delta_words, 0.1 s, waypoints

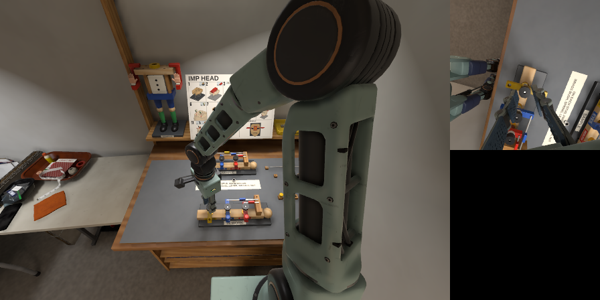R -61 598 339, 1 100 -1, -54 1 84, 33. Base. Camera 1588, 0 68 73, 100 0 0

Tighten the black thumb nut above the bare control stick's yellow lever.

R down 6 near 1 ccw 42 B500500500
